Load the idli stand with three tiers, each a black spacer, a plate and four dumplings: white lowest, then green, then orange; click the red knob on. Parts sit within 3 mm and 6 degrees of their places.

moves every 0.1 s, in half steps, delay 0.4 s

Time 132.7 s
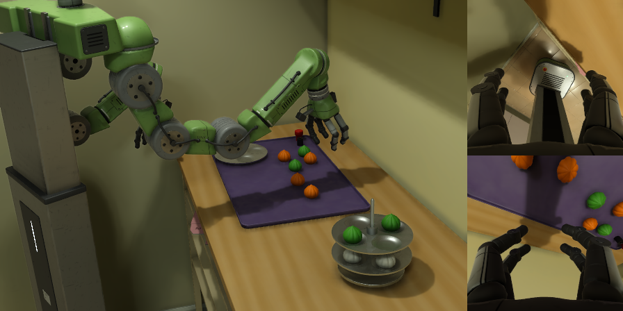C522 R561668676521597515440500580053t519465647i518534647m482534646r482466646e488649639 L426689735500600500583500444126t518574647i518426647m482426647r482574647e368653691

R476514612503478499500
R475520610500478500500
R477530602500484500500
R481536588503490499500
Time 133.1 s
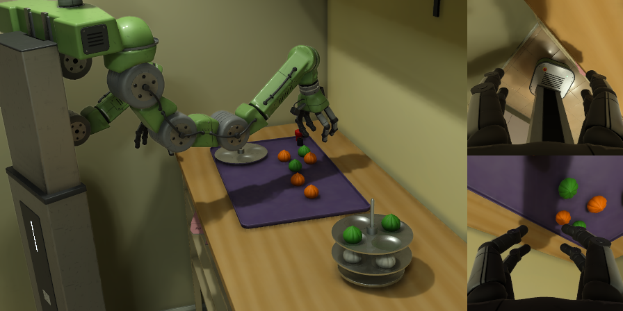C522 R556671700518597518428500570053t519465647i518534647m482534646r482466646e487647650 L426689735500600500583500444126t518574647i518426647m482426647r482574647e368653691

R488540558
R494534528
R497522505
hold
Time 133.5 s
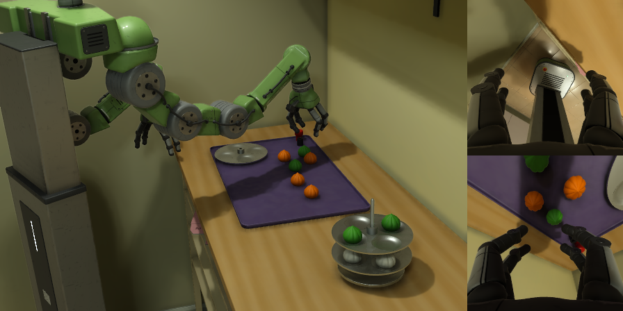C522 R551676722515597519420500560053t519465647i518534647m482534646r482466646e487643661 L426689735500600500583500444126t518574647i518426647m482426647r482574647e368653691

hold
hold
Re498476499
hold
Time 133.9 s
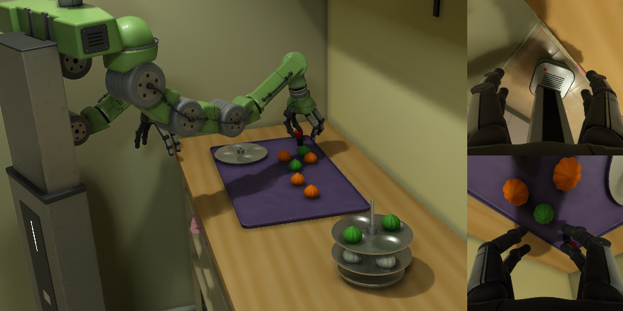C522 R550682728515597521419500559053t519465647i518534647m482534646r482466646e486643665 L426689735500600500583500444126t518574647i518426647m482426647r482574647e368653691

hold
R500498496
hold
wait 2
R498514499
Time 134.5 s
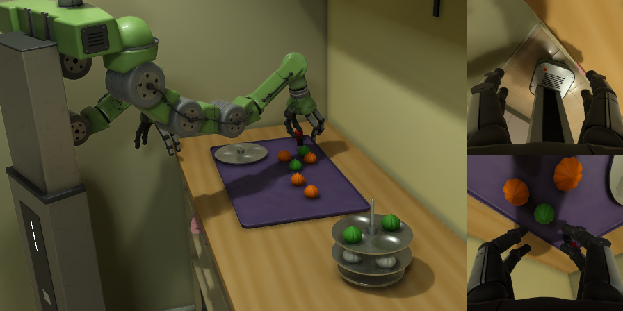C522 R550682728515597521419500559053t519465647i518534647m482534646r482466646e486644665 L426689735500600500583500444126t518574647i518426647m482426647r482574647e368653691

R498532499
R499548497
R499550497
R499542497
R498530499
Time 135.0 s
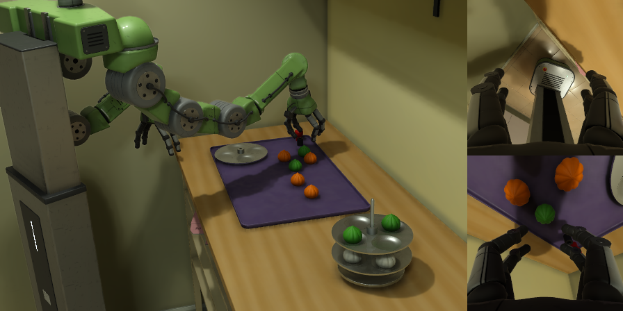C522 R550683728515597521419500559053t519465647i518534647m482534646r482466646e486644664 L426689735500600500583500444126t518574647i518426647m482426647r482574647e368653691

R498514499
hold
hold
hold
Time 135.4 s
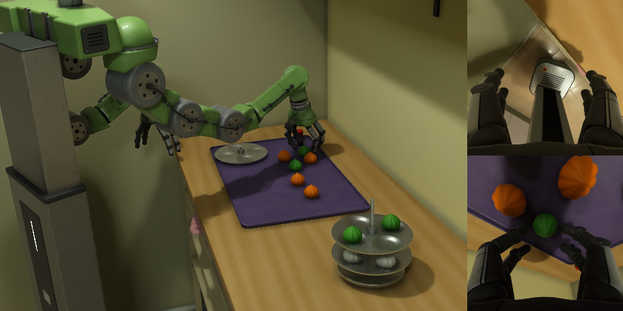C522 R550693728515597521419500559053t519465647i518534647m482534646r482466646e485647663 L426689735500600500583500444126t518574647i518426647m482426647r482574647e368653691

hold
Rt500506500i500494500m500495500r500505500
Rt500511500i500488500m500489500r500511500
Rt500503500i500496499m500496500r500504500
Rt500504499i500494498m500494499r500506499
Rt500505499i500493498m500495499r500505499
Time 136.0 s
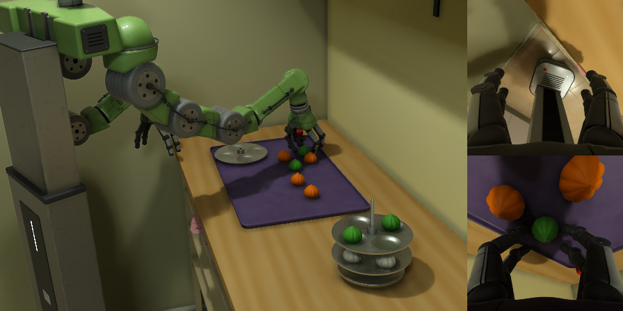C522 R550695728515597521419500559053t519465647i518534647m482534646r482466646e484648663 L426689735500600500583500444126t518574647i518426647m482426647r482574647e368653691

hold
R499488497
R499472497t500504499m500498500
R501450489
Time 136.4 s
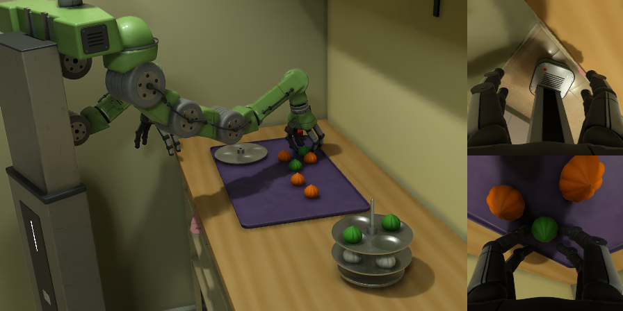C522 R550695728515597521419500559041t519471647i518528646m482527646r482472646e484648663 L426689735500600500583500444126t518574647i518426647m482426647r482574647e368653691

R503432475
R508426451500502500500
R512434428500508500500
R517448406499516502500
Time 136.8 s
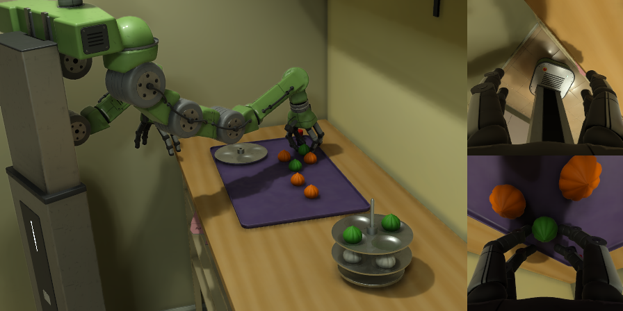C522 R550693728515597521419500559038t519473647i518527646m482523646r482477645e485648663 L426689735500600500583500444126t518574647i518426647m482426647r482574647e368653691

R520458395499524502500
R524468388497528501500
R523476385497530501500
R523480385499528502500
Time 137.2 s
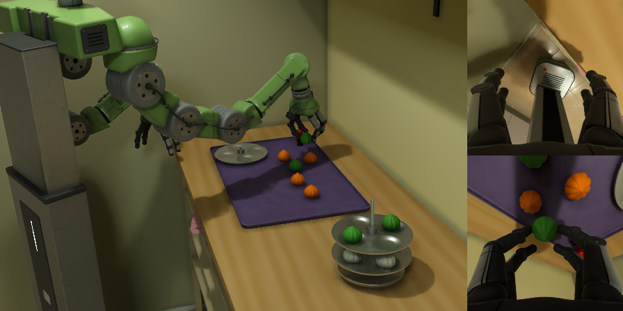C522 R552679719516596521421500561037t519473647i518526646m482522646r482477645e486647660 L426689735500600500583500444126t518574647i518426647m482426647r482574647e368653691

R524480383500528500500
R522480382498528499500
R522480382497530501500
R521482384499530502500t500504499i500494499m500499500r500502500
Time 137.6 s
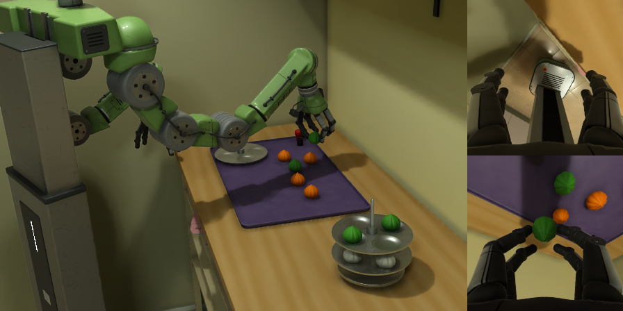C522 R557672697520596518433500574036t519473647i518526646m482522646r482477645e487649650 L426689735500600500583500444126t518574647i518426647m482426647r482574647e368653691

R523482385499528502500
R521480384497528501500
R521478384498528499500
R520480386498528499500
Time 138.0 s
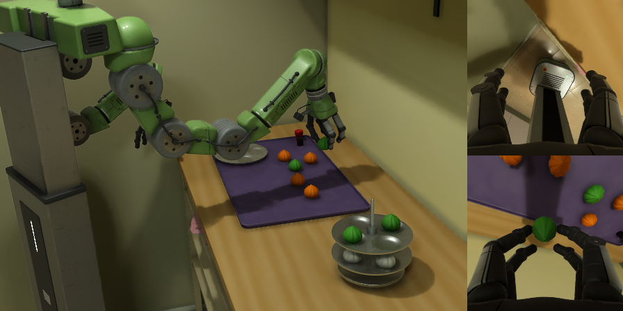C522 R562668673523596514449500586036t519473646i518526646m482522646r482477645e488650640 L426689735500600500583500444126t518574647i518426647m482426647r482574647e368653691

R520480386500528500500
R519480388500528500500
R520480386498528499500
R520478386497528501500
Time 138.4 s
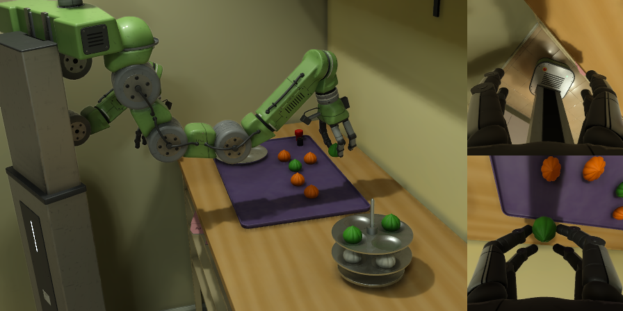C522 R567665649525597509467500595035t519474646i518525646m482521646r482479645e490648630 L426689735500600500583500444126t518574647i518426647m482426647r482574647e368653691

R520478386500528500500
R518478387500528500500
R518480387498528499500
R518478387498530499500
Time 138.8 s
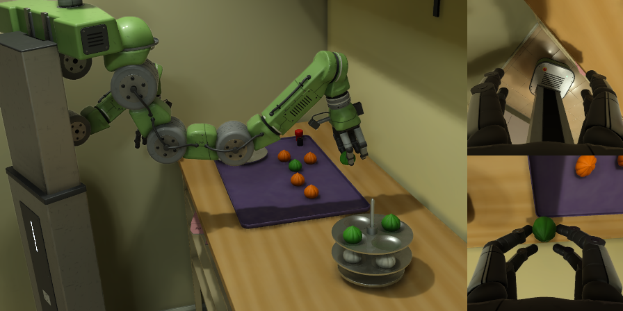C522 R571661625526596504487499599035t519474646i518525646m482521646r482479645e492645620 L426689734500600500583500444126t518574647i518426647m482426647r482574647e368653691

R518478387498530499500
R518478387498528499500
R518478387498528499500
R516478386498528499500
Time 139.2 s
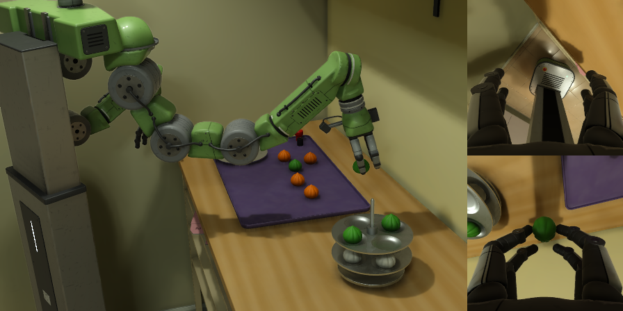C522 R576657602526597499507499600035t519474646i518525646m482521646r482479645e497640610 L426689734500600500583500444126t518574647i518426647m482426647r482574647e368653691

R516478386499528497500
R511482386499528497500
R502488386499528497500
R491496401498524499500
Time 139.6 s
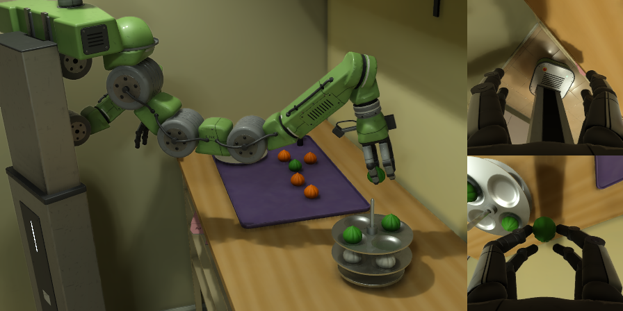C522 R580653578524597493527500596035t519474646i518525646m482521646r482479645e503634599 L426689734500600500583500444126t518574647i518426647m482426647r482574647e368653691

R481504423498520499500
R472516443499516497500
R467534453499514497500
R469544463498512499500
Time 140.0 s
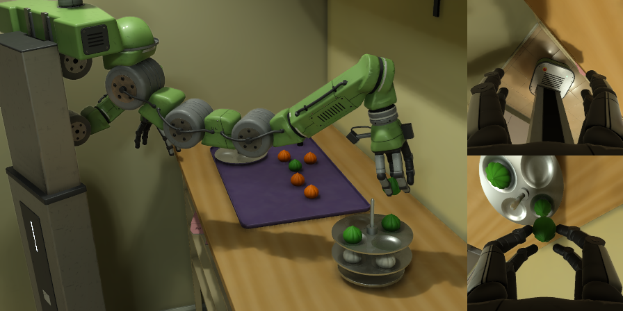C522 R583650554523597489546500589035t519474646i518525646m482521646r482479645e506626587 L426689734500600500583500444126t518574647i518426647m482426647r482574647e368653691

R482544478
R493532492
hold
hold
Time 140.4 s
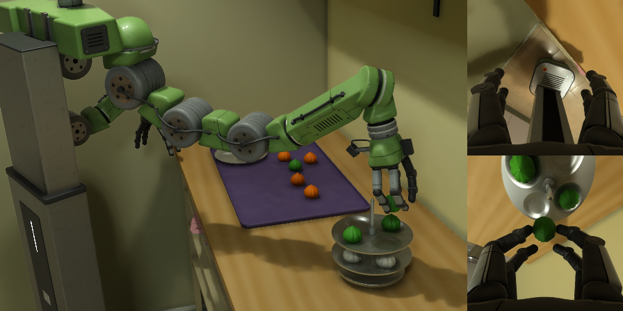C522 R578654540522597486556500583035t519474646i518525646m482521646r482479645e503627581 L426689734500600500583500444126t518574647i518426647m482426647r482574647e368653691

hold
hold
hold
R496498500
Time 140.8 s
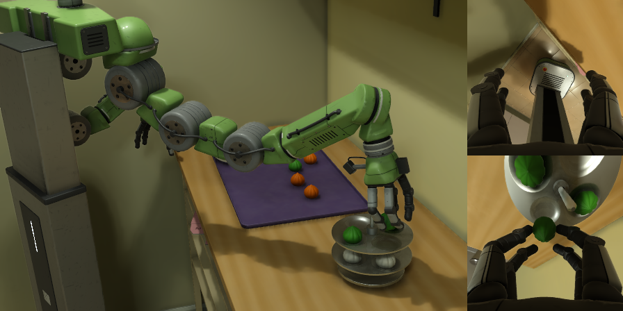C522 R576661537521596484559500581035t519474646i518525646m482521646r482479645e501632580 L426689734500600500583500444126t518574647i518426647m482426647r482574647e368653691

R495496502
hold
hold
hold
R496510503
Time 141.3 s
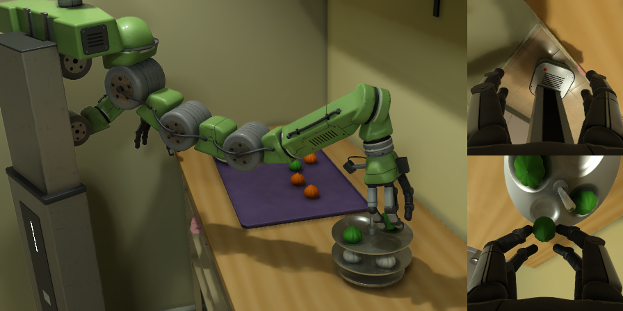C522 R576661537521596484559500581035t519474646i518525646m482521646r482479645e501632580 L426689734500600500583500444126t518574647i518426647m482426647r482574647e368653691

R496524503
R496538503502500501500
R497540501
R496534500
